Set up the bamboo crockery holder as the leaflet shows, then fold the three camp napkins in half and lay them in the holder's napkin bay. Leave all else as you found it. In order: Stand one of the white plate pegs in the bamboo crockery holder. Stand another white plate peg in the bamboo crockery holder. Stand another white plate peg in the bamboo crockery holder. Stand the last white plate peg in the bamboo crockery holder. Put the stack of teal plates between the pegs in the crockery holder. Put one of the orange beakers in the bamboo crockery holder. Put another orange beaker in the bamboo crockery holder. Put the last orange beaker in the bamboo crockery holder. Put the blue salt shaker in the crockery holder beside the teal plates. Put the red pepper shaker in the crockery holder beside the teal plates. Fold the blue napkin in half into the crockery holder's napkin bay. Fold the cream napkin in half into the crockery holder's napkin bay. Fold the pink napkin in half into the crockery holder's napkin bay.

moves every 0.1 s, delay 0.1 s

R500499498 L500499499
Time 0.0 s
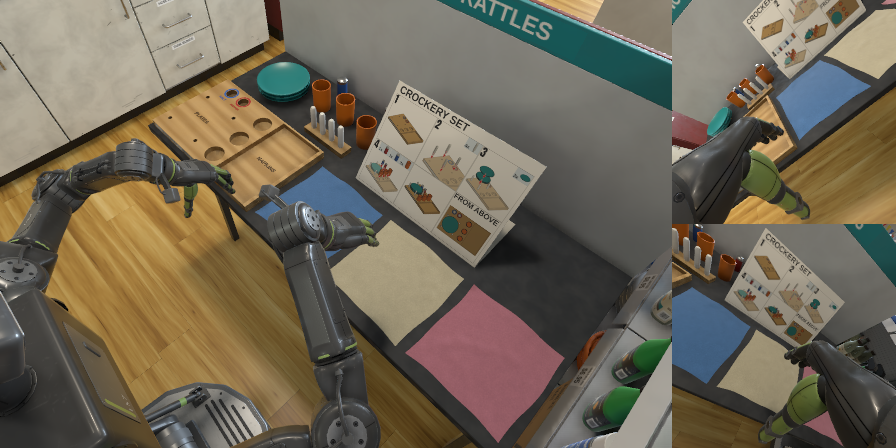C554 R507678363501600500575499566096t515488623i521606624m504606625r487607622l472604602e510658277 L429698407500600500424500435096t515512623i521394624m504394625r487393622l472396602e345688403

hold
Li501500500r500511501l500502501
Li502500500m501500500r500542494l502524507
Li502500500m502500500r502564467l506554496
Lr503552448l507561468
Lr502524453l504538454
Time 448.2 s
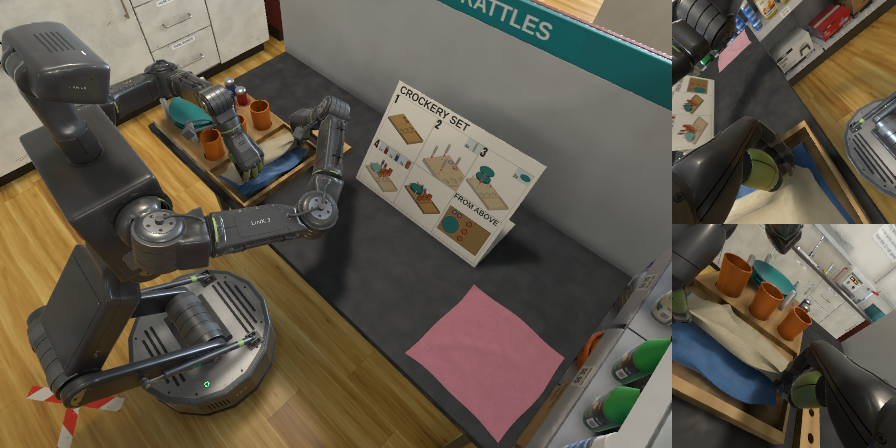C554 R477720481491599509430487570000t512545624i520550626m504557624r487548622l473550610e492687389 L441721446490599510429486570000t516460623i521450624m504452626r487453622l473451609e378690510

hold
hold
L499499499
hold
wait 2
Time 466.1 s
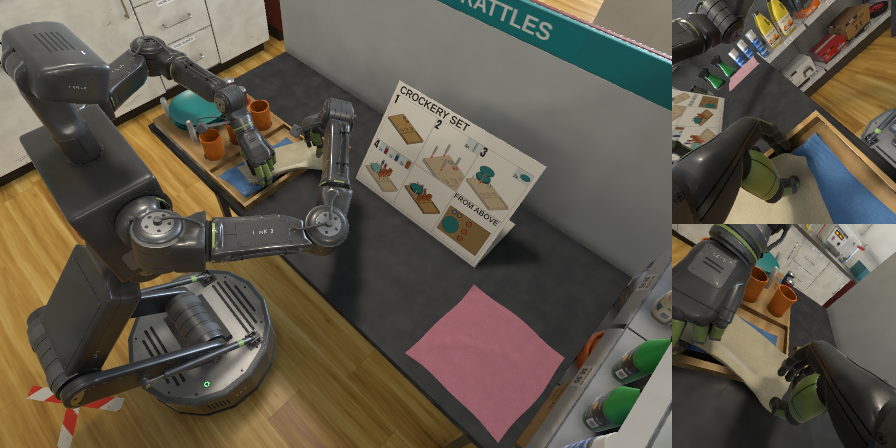C554 R488712468500600500451500587032t515523624i521570625m504570626r487570622l473573609e498681375 L449727451504600496438506578040t515480624i523426625m506426625r490460566l479461560e372674515

hold
hold
L499499499501500501500
L499499499502500502500
L499499499503500502500
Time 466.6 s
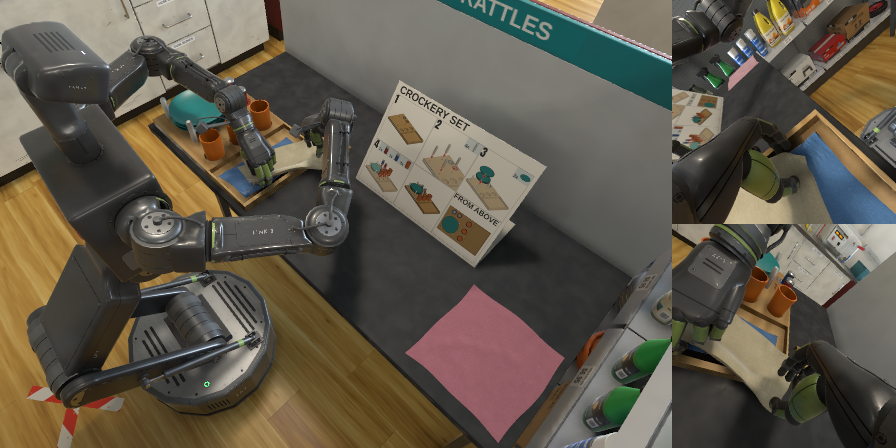C554 R488712468500600500451500587032t515523624i521570625m504570626r487570622l473573609e498681375 L449727451502600497438504579040t515480624i523426625m506426625r490460566l479461560e372674515

L499498500504501503500
L499498500505501504500
L499497500507501505500
L499498500508501505500
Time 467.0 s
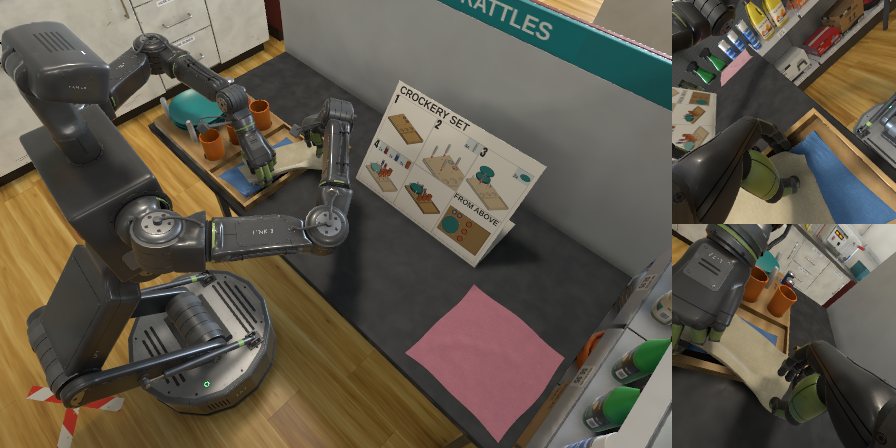C554 R488712468500600500451500587032t515523624i521570625m504570626r487570622l473573609e498681375 L448727451497600503439496579040t515480624i523426625m506426625r490460566l479461560e375672515

L499497500508501506500
L499497500508502506500
L499497500508502506500
L499498500508502505500
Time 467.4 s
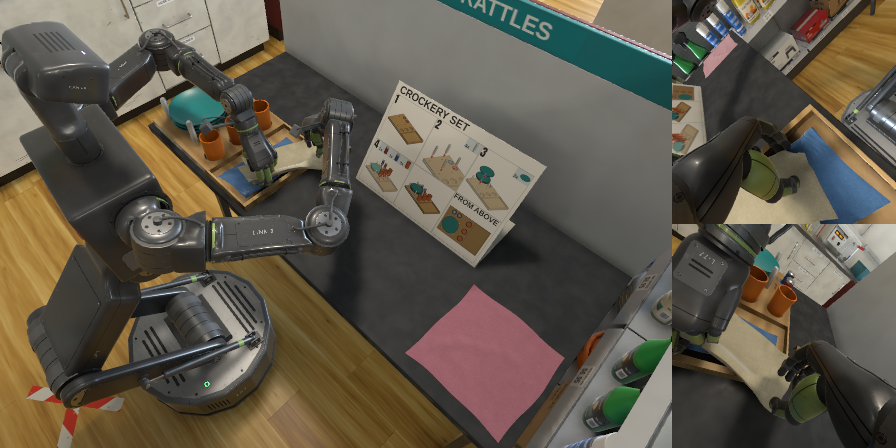C554 R488712468500600500451500587032t515523624i521570625m504570626r487570622l473573609e498681375 L448726452489598515442482579040t515480624i523426625m506426625r490460566l479461560e381667512

L500497500508502505500
L500497500508501506500
L499497500508501506500
L499497499508502505500
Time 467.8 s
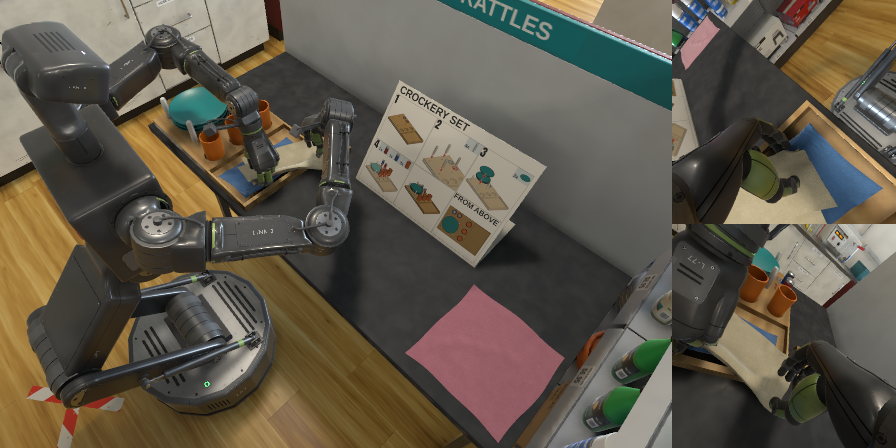C554 R488712468500600500451500587032t515523624i521570625m504570626r487570622l473573609e498681375 L448725452480594528446466577040t515480624i523426625m506426625r490460566l479461560e390662508

L499497500507501504500
L499497500505501503500
L499498500504501502500e508493494
L499498500503500502500
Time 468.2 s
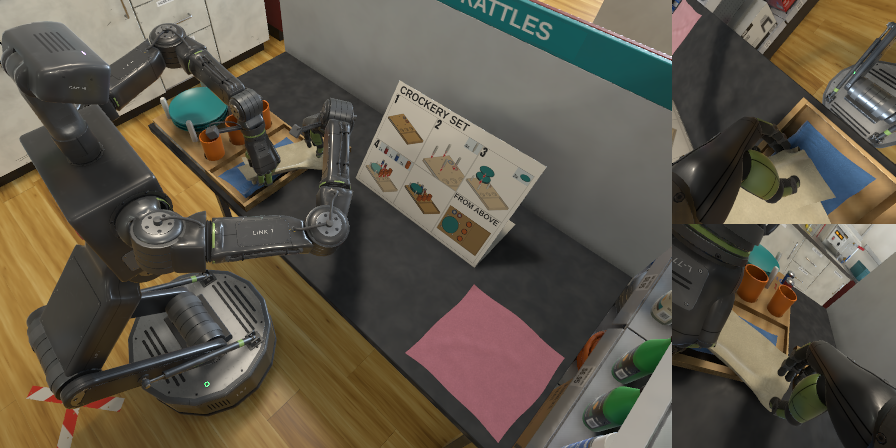C554 R488712468500600500451500587032t515523624i521570625m504570626r487570622l473573609e498681375 L448724453476590536450457575040t515480624i523426625m506426625r490460566l479461560e394659505

hold
L498500499500500500500
hold
hold
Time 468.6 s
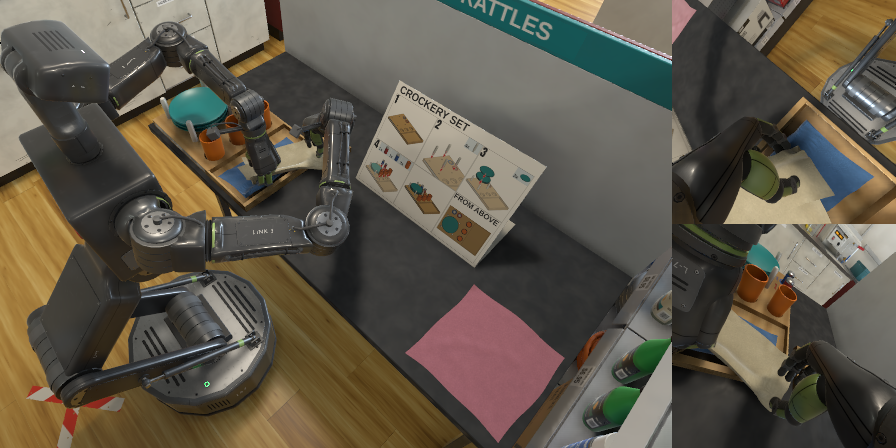C554 R488712468500600500451500587032t515523624i521570625m504570626r487570622l473573609e498681375 L447724453475590537450456574040t515480624i523426625m506426625r490460566l479461560e394658505

Lt500494500i500505500m500505500
Li500510500m500510500
L500499500501501499500i500504500m500504500
L500499499503502499500t500495500i500505500m500505500
L499499499504502499500t500496500i500503500
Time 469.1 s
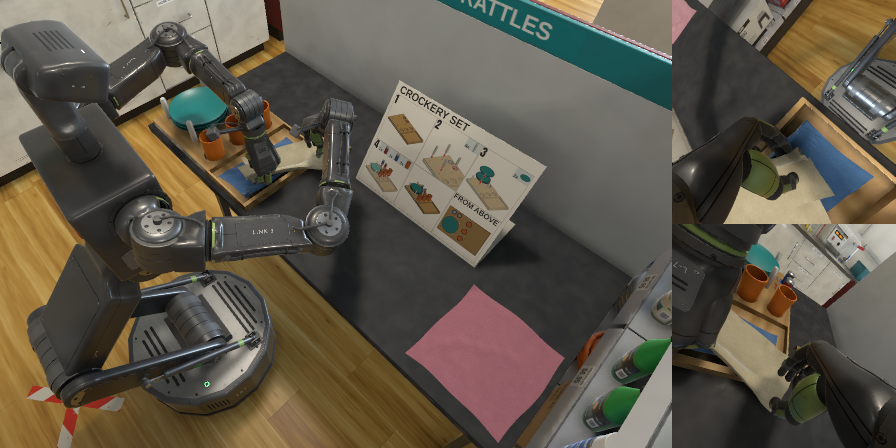C554 R488712468500600500451500587032t515523624i521570625m504570626r487570622l473573609e498681375 L448724453476589538450455574027t515475624i523433625m506433625r490460566l479461560e395658504

L499500499505503498500t500498500i500502500m500502500
L500500499505503498500t500492498i500504499m500504499r500500498l500500498
L500499499506503498500t500497499i500501500m500501500r499500500l500500499
L500499499506503498500t500493498i500504499m500503499r500500498l500500499
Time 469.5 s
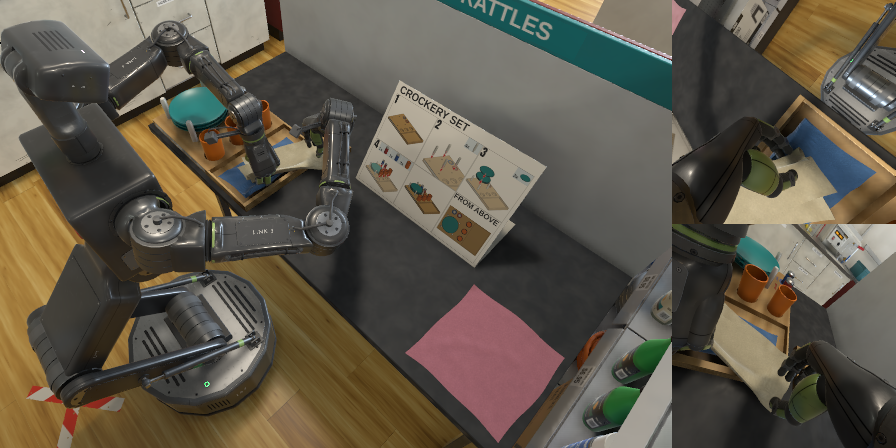C554 R488712468500600500451500587032t515523624i521570625m504570626r487570622l473573609e498681375 L448724453479587545452451573018t515469624i524437625m506436625r490460565l479461559e397656503

L499500499505503498500t500503501i500499501m500499501r500500501l500500501
L499500500504503499500
L499499500503502499500
L499499500502501499500
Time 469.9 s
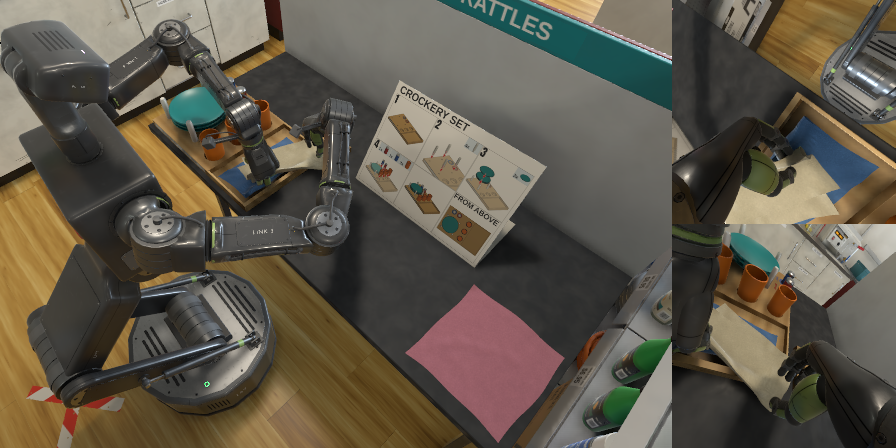C554 R488712468500600500451500587032t515523624i521570625m504570626r487570622l473573609e498681375 L448724453483584552454447571019t515470624i524436626m506436625r490460566l478461559e399655501

hold
hold
Lt500496500i500504500m500504500
L499499500501500500500t500495499i500504499m500503499
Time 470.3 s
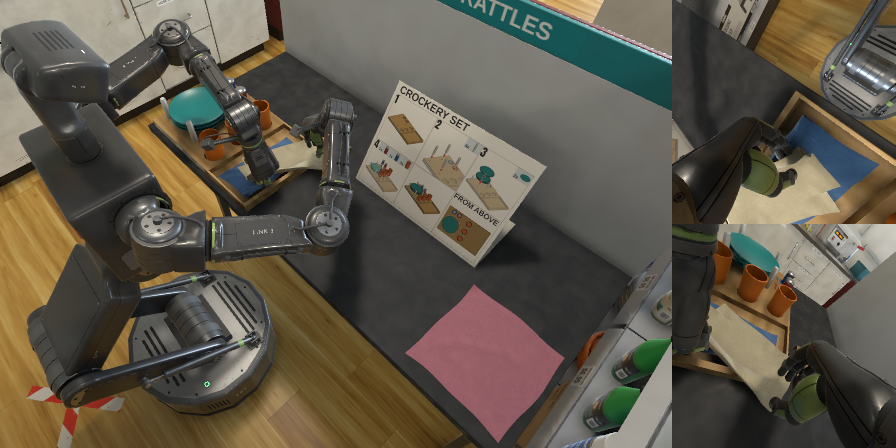C554 R488712468500600500451500587032t515523624i521570625m504570626r487570622l473573609e498681375 L448724453484583553454446571019t515470624i524437626m506436626r490460566l478461559e399654501

Lt500497500m500503500
L499500499501500501500t500495499i500504499m500503499
L499500500502500501500t501491498i499505499m500505499r500500497l501500498
L499500500503500502500t501487496i499507498m499506497
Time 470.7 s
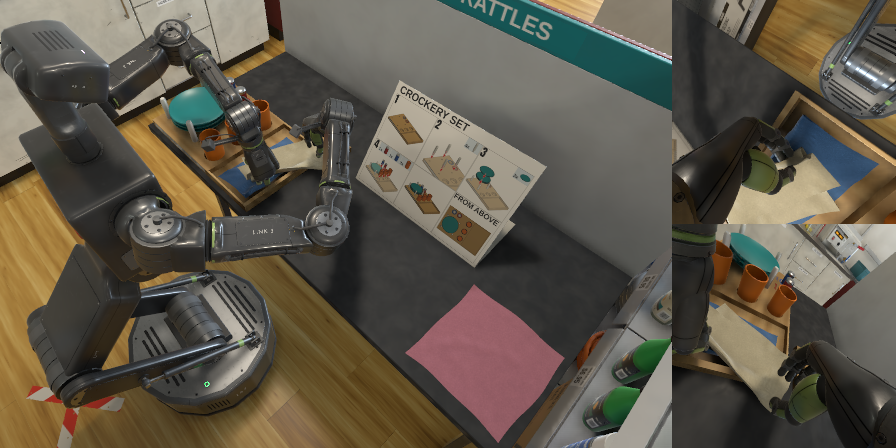C554 R488712468500600500451500587032t515523624i521570625m504570626r487570622l473573609e498681375 L448724453483582555455444570007t516463623i523442625m506441625r490460565l478461559e400654500

L499500500503500502500t501491497r500500497l501499497
L499500500502500501500t500498500i500502500m500502500r500500497l501500497
L499500500502500501500t500502501i500500501m500499501r500500497
Lt500503501r500500497l500500498
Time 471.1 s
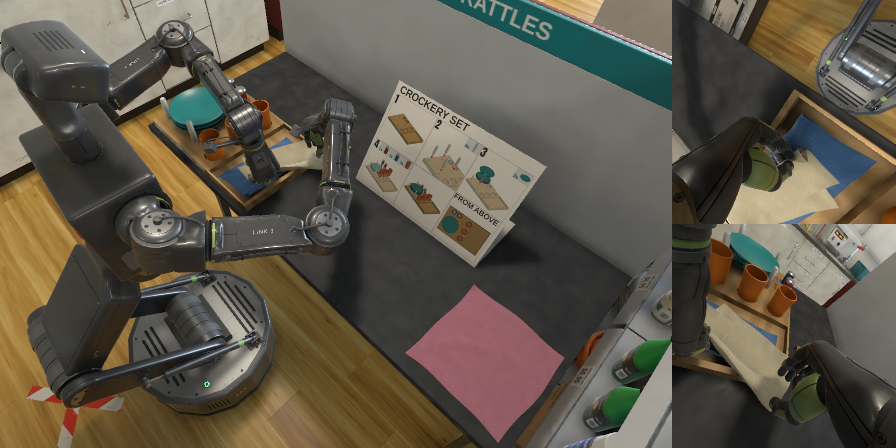C554 R488712468500600500451500587032t515523624i521570625m504570626r487570622l473573609e498681375 L448725453481579558456440567000t516459622i523445624m506444624r490460561l479460555e402654499

Lr500499498
L499499500501500500500t500502501m500500501r500499499
Lt499502501r500499501l500500501
Li501499500m500500501r500500502l500500502
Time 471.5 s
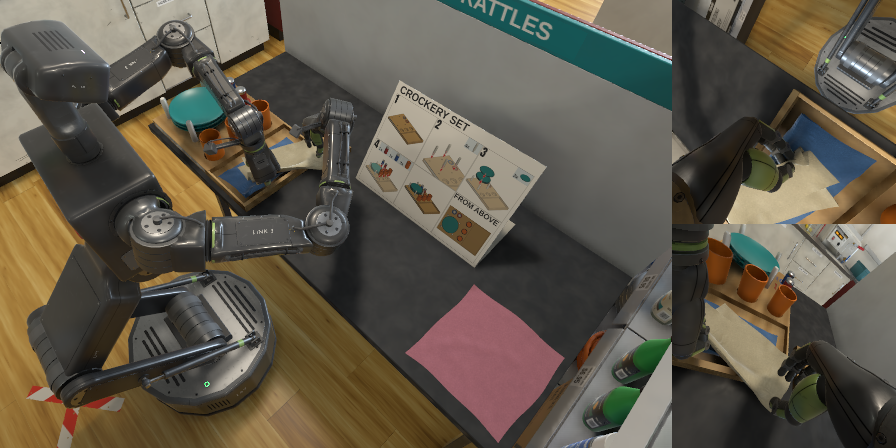C554 R488712468500600500451500587032t515523624i521570625m504570626r487570622l473573609e498681375 L448725453481579559457439567003t515462624i523445625m506443625r490459560l479460554e402653498

Lr500500503
Lt500501500l500500502
Lr500500502
L498499501l501501502
Lt500503501i500496501m501497500r500501503l501501503
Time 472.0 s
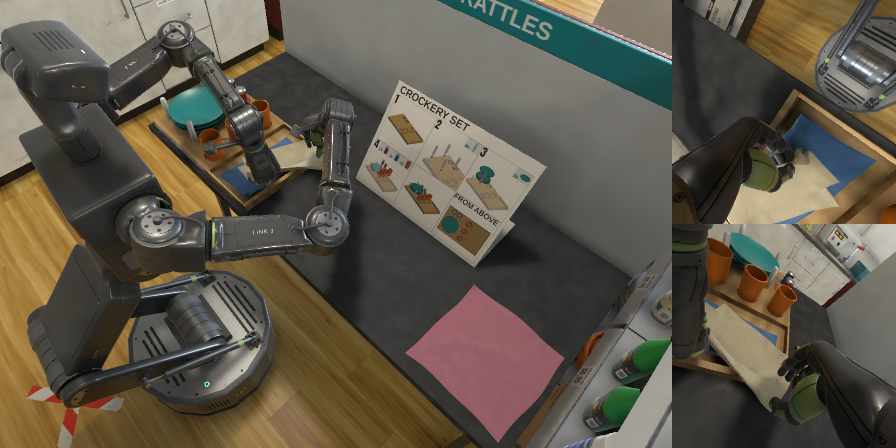C554 R488712468500600500451500587032t515523624i521570625m504570626r487570622l473573609e498681375 L448725453481579559457439567005t515463624i524444625m506443625r490459563l478460557e402653498

Lr500500502l500500502
Lr500500502l500500501
Li500499500
hold
L499499500499500499500
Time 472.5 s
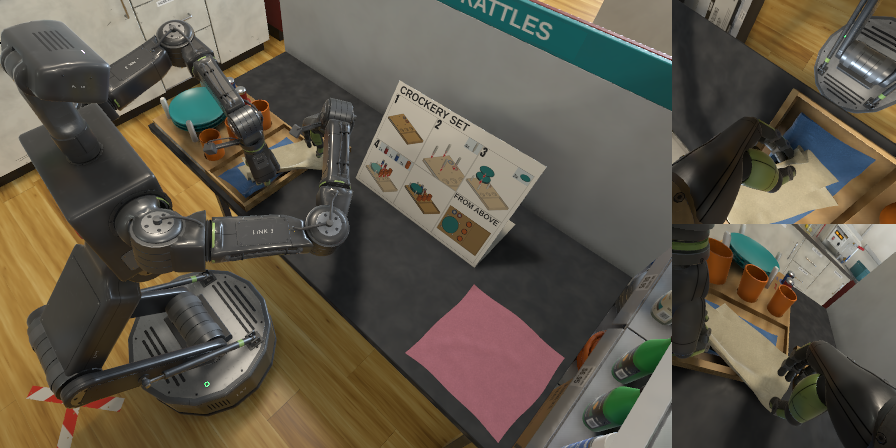C554 R488712468500600500451500587032t515523624i521570625m504570626r487570622l473573609e498681375 L448725453481579559457439567011t515466625i524440626m507440625r490459566l479461559e402653498

L499499500498500499500
hold
hold
L499499500498500499500
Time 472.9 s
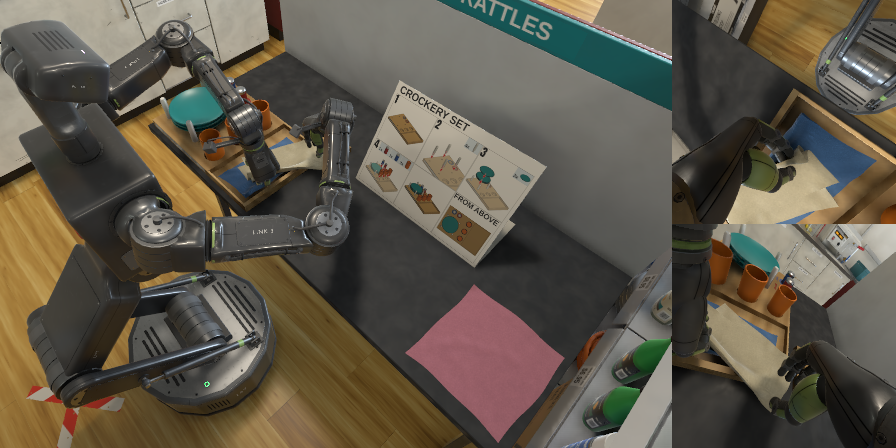C554 R488712468500600500451500587032t515523624i521570625m504570626r487570622l473573609e498681375 L448725453481580557456441568011t515466625i524440626m507440625r490460566l479461559e401654499

L498499501496500498500
L498499501493500496500
L498499502491500495500
L498500502490500495500
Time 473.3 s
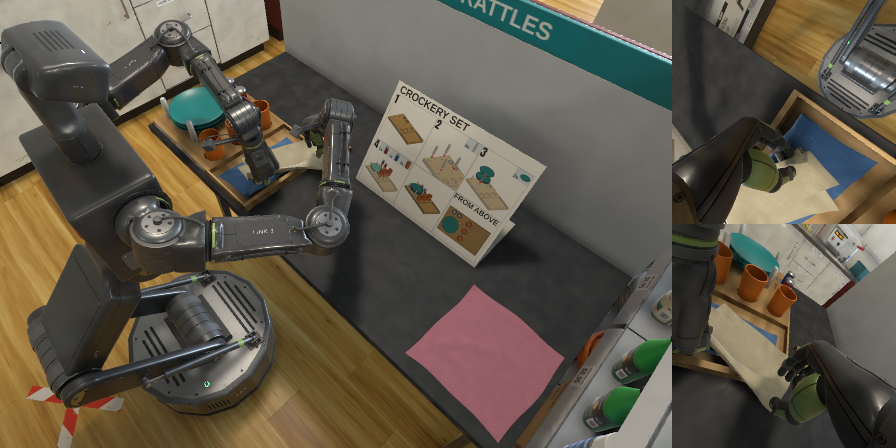C554 R488712468500600500451500587032t515523624i521570625m504570626r487570622l473573609e498681375 L448725453485585551454448572011t515466625i524440626m507440625r490460566l479461559e396656503

L498500502490500495500
L498499502491501495500
L498500501491501495500
L498500501490500495500
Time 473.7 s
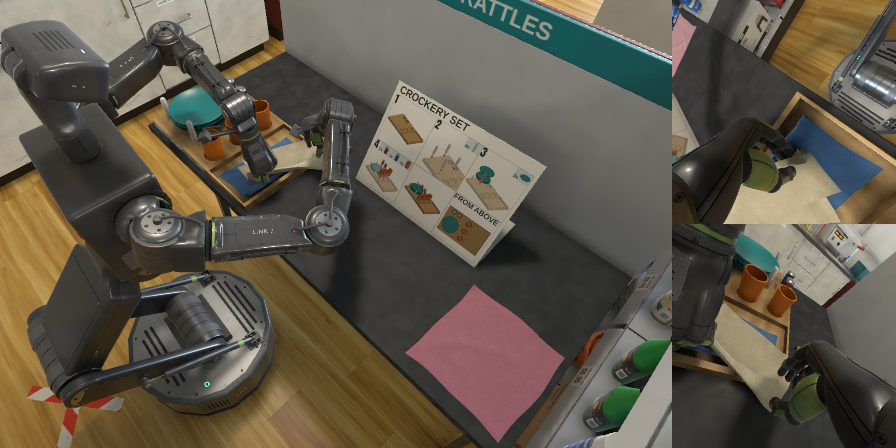C554 R488712468500600500451500587032t515523624i521570625m504570626r487570622l473573609e498681375 L448725454492592539451462579011t515466625i524440626m507440625r490460566l479461559e389660509

L498500502490500495500
L498500502490500495500
L498500501490500496500
L498500501491500496500
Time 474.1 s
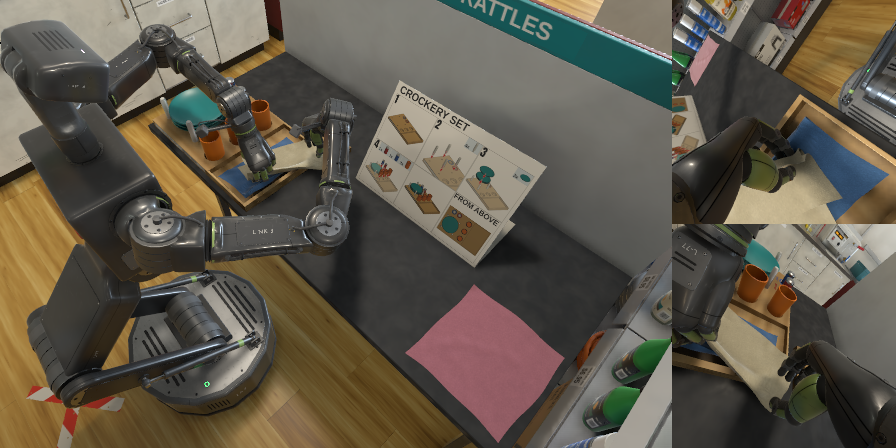C554 R488712468500600500451500587032t515523624i521570625m504570626r487570622l473573609e498681375 L448726454499597525449478583011t515466625i524440626m507440625r490460566l479461559e381666513

L498501502491500495500
L498500501492500496500
L499499501494500497500
L499500500
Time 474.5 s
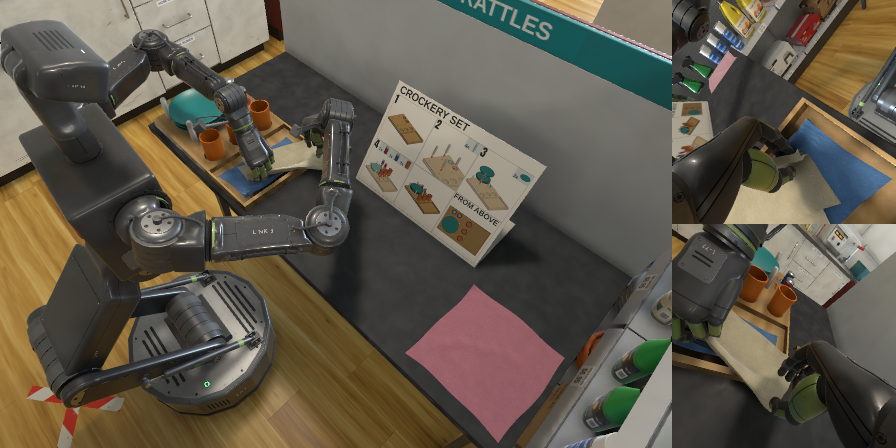C554 R488712468500600500451500587032t515523624i521570625m504570626r487570622l473573609e498681375 L448726454505599513448491585011t515466625i524440626m507440625r490460566l479461559e374670515

hold
hold
hold
hold
hold
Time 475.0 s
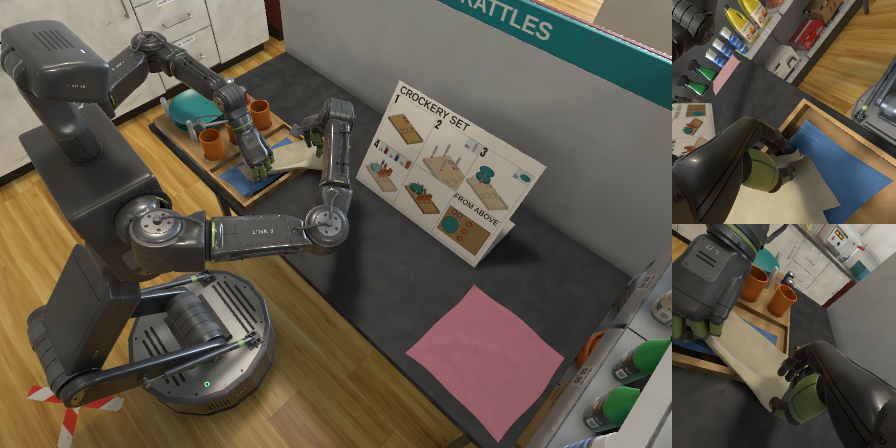C554 R488712468500600500451500587032t515523624i521570625m504570626r487570622l473573609e498681375 L448727454505599511448493585011t515466625i524440626m507440625r490460566l479461559e374670515

L500498499
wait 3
Lt500493500i500506500m500505500
hold
Li500506500m500505500
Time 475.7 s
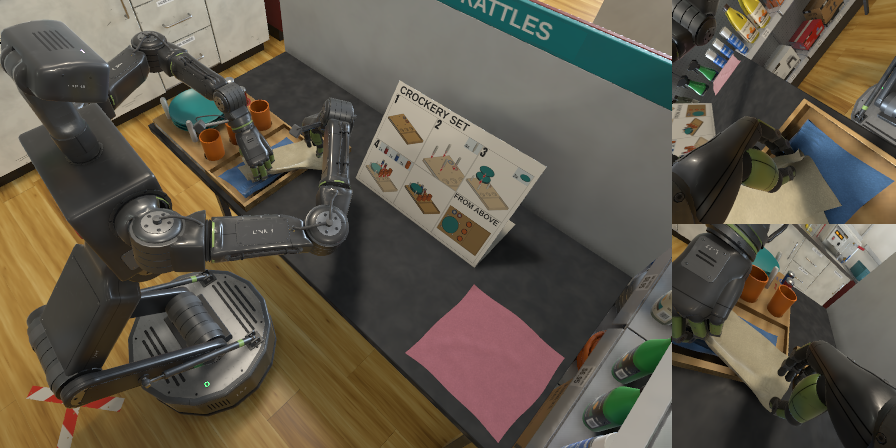C554 R488712468500600500451500587032t515523624i521570625m504570626r487570622l473573609e498681375 L448726454505599511448493585006t515463625i524443626m507443625r490460566l479461559e374670515

Lt500493500i500507500m500505500
Lt500493499i500507499m500506500
Li499507499m499506500
Lt501495498
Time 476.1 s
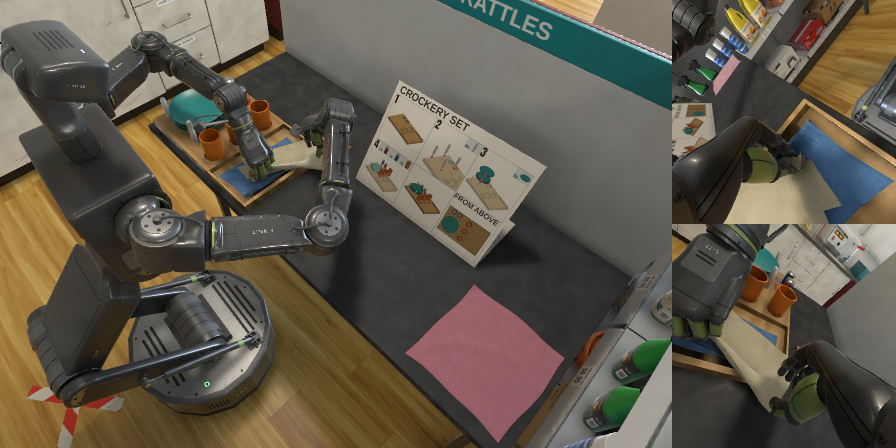C554 R488712468500600500451500587032t515523624i521570625m504570626r487570622l473573609e498681375 L448726454505599511448493585000t514461626i525447626m507446627r490460566l479461559e374670515

Lt501488497i497507498m499506497
Lt502482495i497508497m499507496r500500497l500500498
Lt502480494m499507496l501500497
hold
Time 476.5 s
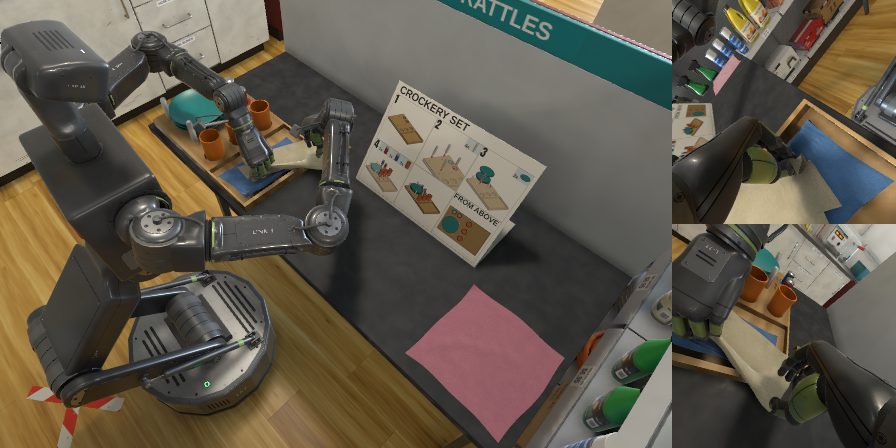C554 R488712468500600500451500587032t515523624i521570625m504570626r487570622l473573609e498681375 L448726454505599511448493585000t514461626i524448626m506448627r491459564l479461558e374670515

Lr499500497l501499497
hold
Lr500500497l500500498
Lr500499497l500500498
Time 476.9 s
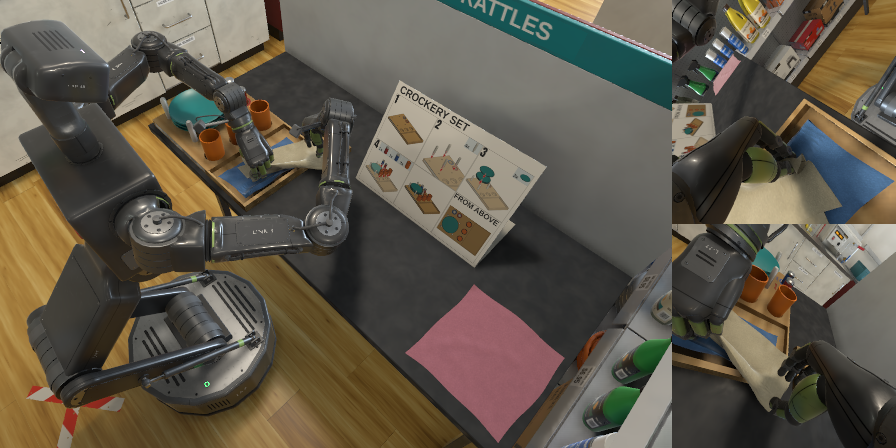C554 R488712468500600500451500587032t515523624i521570625m504570626r487570622l473573609e498681375 L448726454505599511448493585000t514461626i525448626m506448627r490460561l479460555e374670515

Ll500500498
Lr500499497l500499498
Ll500499498
Lr500499498
Ll500499499
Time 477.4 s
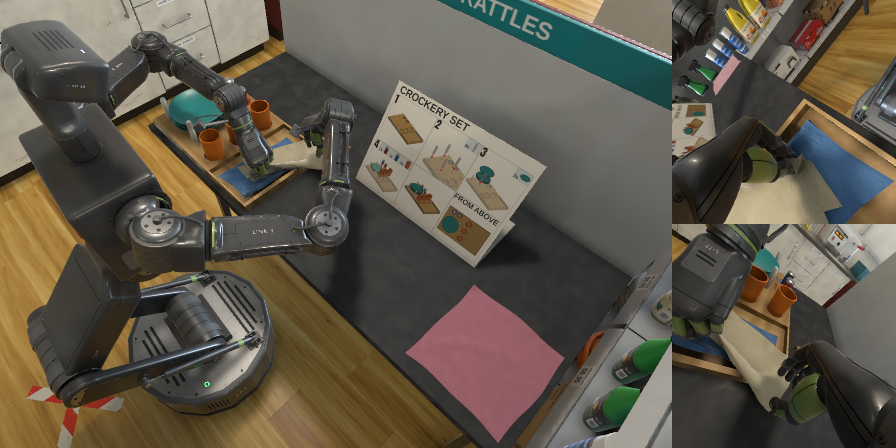C554 R488712468500600500451500587032t515523624i521570625m504570626r487570622l473573609e498681375 L448726454505599511448493585000t514461626i525448626m506448627r490458557l478459552e374670515

Lr499499499l500499499
Lr499499499
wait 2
L499498499
L499496499499501500500
L498494500
L498492501499500501500
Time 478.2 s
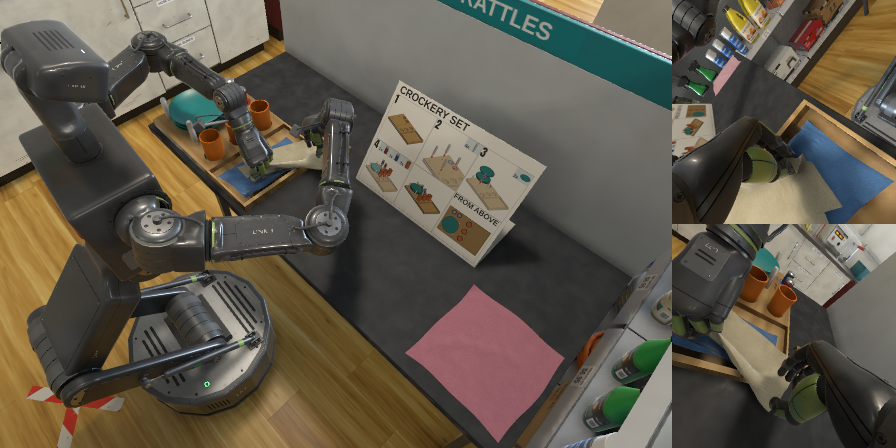C554 R488712468500600500451500587032t515523624i521570625m504570626r487570622l473573609e498681375 L448725454505599510449494586000t514461626i525448626m506448627r490457556l478458551e374670515

L497490500499500501500e500493500
L497489500499500501500
L496488499498500501500
L496488499498500501500
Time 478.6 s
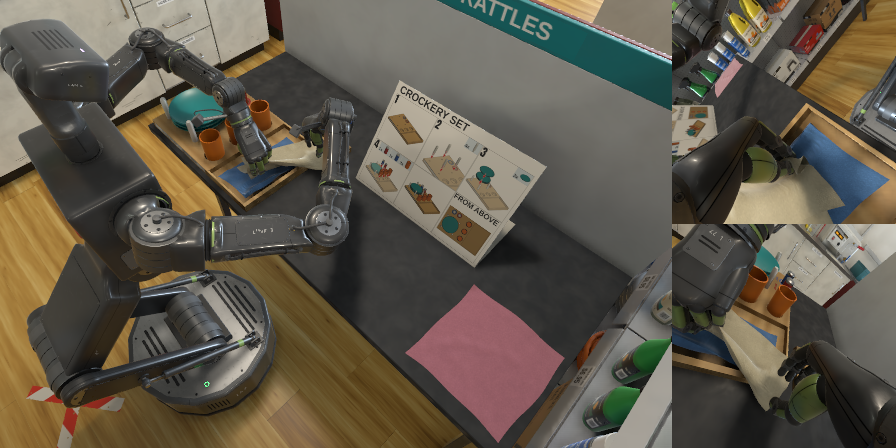C554 R488712468500600500451500587032t515523624i521570625m504570626r487570622l473573609e498680375 L447722454504600509449494586000t514461626i525448626m506448627r490457556l478458551e373668515

L496488499499500501500
L496488499499500501500
L495489499498500501500
L494490498498500501500
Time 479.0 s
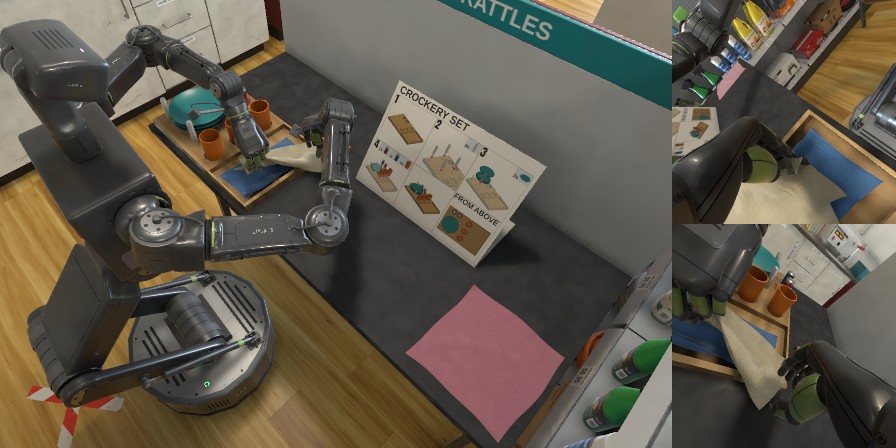C554 R488712468500600500451500587032t515523624i521570625m504570626r487570622l473573609e498681375 L445717454503600507449495586000t514461626i525448626m506448627r490457556l478458551e372666516

L493490497498500501500
L492491496498500501500
L491492495498500501500
L491494495498500501500
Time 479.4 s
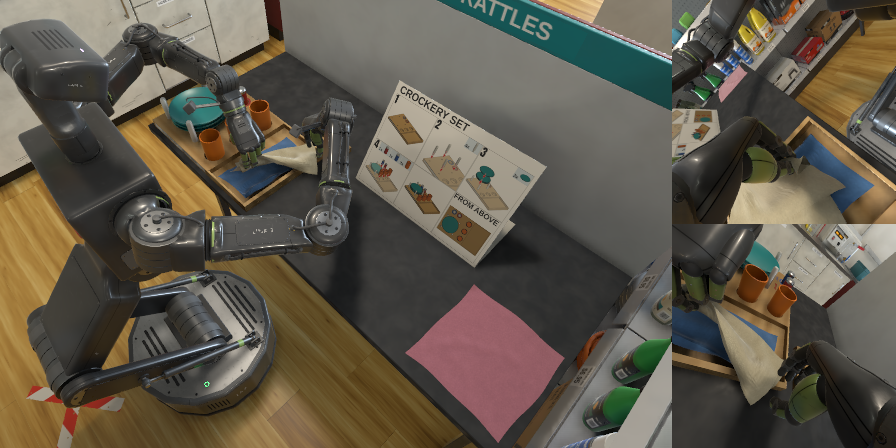C554 R488712468500600500451500587032t515523624i521570625m504570626r487570622l473573609e498680375 L443713453501600504449497586000t514461626i525448626m506448627r490457556l478458551e370665516

L492495495498500501500
L493496496
L495497497499500500500
L496498497499500500500
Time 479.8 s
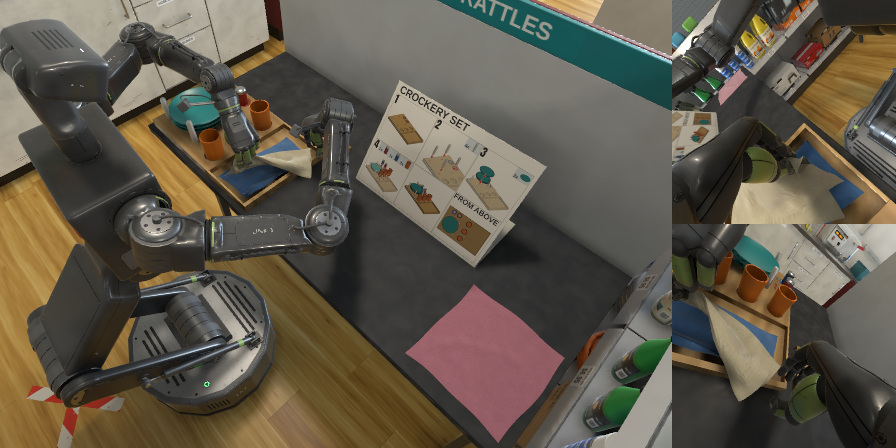C554 R488712468500600500451500587032t515523624i521570625m504570626r487570622l473573609e498680375 L439712451500600501449499586000t514461626i525448626m506448627r490457556l478458551e368665517

hold
hold
hold
L499498500
L498497500
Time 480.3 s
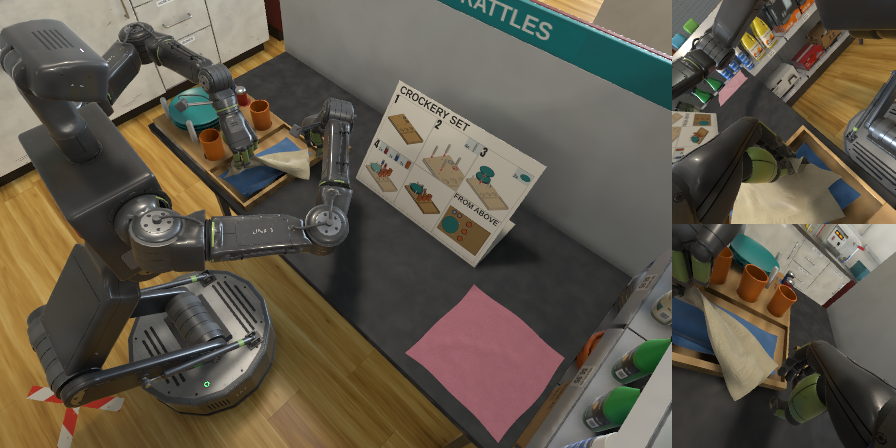C554 R488712468500600500451500587032t515523624i521570625m504570626r487570622l473573609e498680375 L439711450500600500449500586000t514461626i525448626m506448627r490457556l478458551e368665517

L496496500
L495495500500501500500
L494494501
L494494501
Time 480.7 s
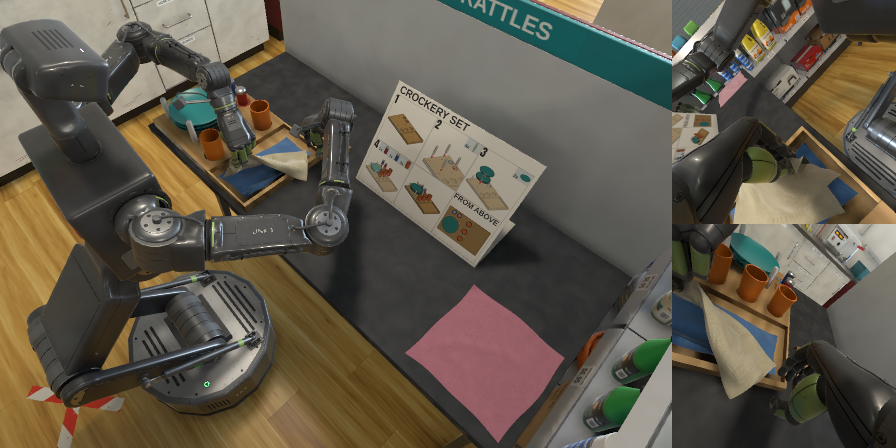C554 R488712468500600500451500587032t515523624i521570625m504570626r487570622l473573609e498680375 L437709451500600500450500586000t514461626i525448626m506448627r490457556l478458551e366665517

L494493501499501500500
L494493501
L494494501500501500500
L495495500
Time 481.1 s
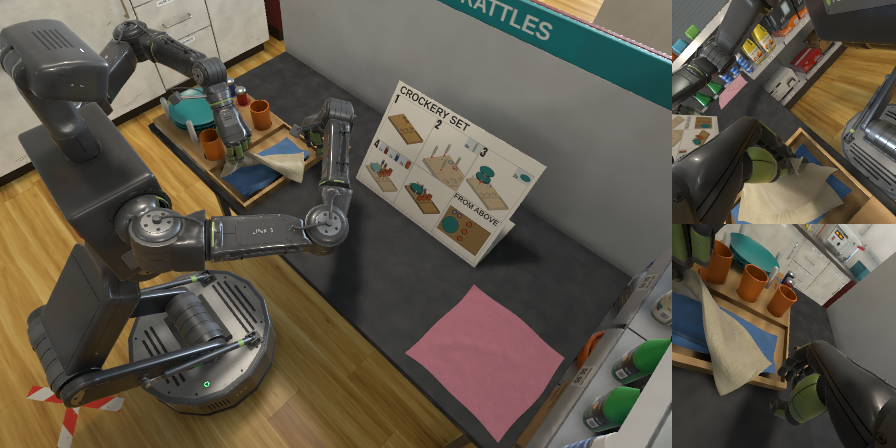C554 R488712468500600500451500587032t515523624i521570625m504570626r487570622l473573609e498680375 L435707451500600499451501587000t514461626i525448626m506448627r490457556l478458551e364664518

L496496500e496495501
L497497500
hold
hold
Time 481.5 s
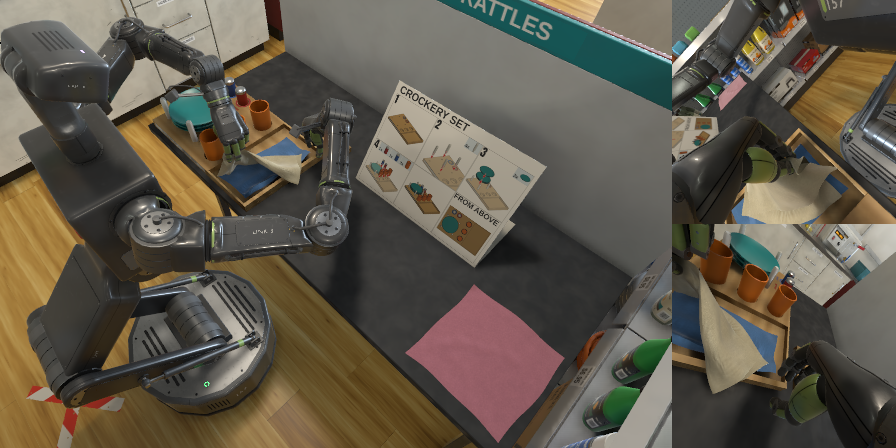C554 R488712468500600500451500587032t515523624i521570625m504570626r487570622l473573609e498681375 L433706452500600500451500587000t514461626i525448626m506448627r490457556l478458551e363662518

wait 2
L498494501
L497489503
L496482504
L495478505
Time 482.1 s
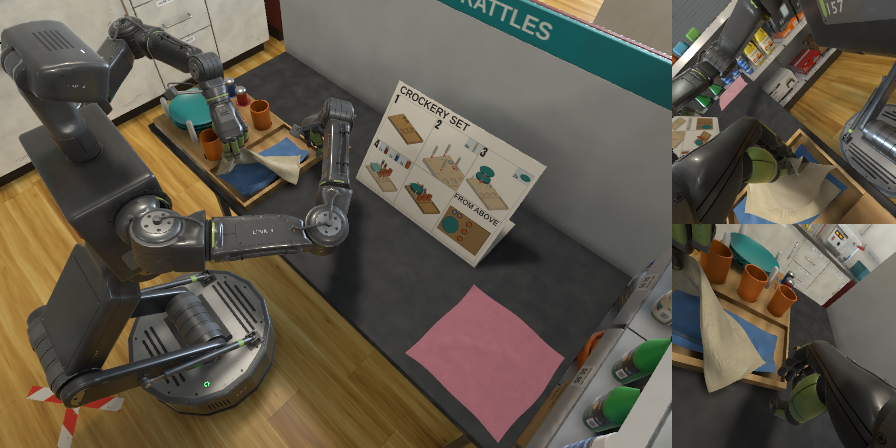C554 R488712468500600500451500587032t515523624i521570625m504570626r487570622l473573609e498681375 L433703453500600500451500587000t514461626i525448626m506448627r490457556l478458551e361661518

L494476506
L494477506
L496481505500501500500
L497487503
